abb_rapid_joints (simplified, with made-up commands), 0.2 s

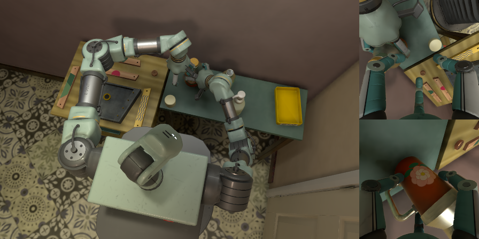R joints 27 13 -30 93 59 -80 6, 576 -32 69, 46 51 -73, 49 54 69, 82, tips 0 -44 145, 46 26 146, -44 24 146. L joints 81 16 -87 91 -134 110 -146, 503 31 189, 0 0 -100, -100 7 0, 67, tips 0 42 147, 36 -21 146, -36 -21 146. Torso joints 351. Base. Camera -32 -98 1238, 30 8 -95, 20 -98 -1
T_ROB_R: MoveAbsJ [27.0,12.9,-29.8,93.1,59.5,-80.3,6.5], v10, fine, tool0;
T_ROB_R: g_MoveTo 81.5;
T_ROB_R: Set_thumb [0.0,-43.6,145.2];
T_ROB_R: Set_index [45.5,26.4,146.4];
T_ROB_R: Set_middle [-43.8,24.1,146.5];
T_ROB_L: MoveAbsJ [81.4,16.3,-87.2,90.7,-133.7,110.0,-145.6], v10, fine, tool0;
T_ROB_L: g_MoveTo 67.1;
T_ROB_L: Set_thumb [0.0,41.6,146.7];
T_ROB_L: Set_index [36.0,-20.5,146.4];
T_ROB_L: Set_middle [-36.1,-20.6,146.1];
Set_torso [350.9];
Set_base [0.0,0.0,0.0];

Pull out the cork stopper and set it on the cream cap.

T_ROB_R: MoveAbsJ [26.5,12.8,-29.7,92.6,59.1,-79.1,5.5], v30, fine, tool0;
T_ROB_R: g_MoveTo 66.4;
T_ROB_R: Set_thumb [0.0,-36.7,145.3];
T_ROB_R: Set_index [18.5,10.5,140.4];
T_ROB_R: Set_middle [-16.9,13.0,140.5];
T_ROB_L: MoveAbsJ [86.2,8.5,-87.1,73.7,-130.3,111.0,-154.7], v400, fine, tool0;
T_ROB_L: g_MoveTo 68.1;
T_ROB_L: Set_thumb [0.0,42.0,146.2];
T_ROB_L: Set_index [36.8,-21.2,146.4];
T_ROB_L: Set_middle [-36.1,-21.1,146.0];
Set_torso [349.9];
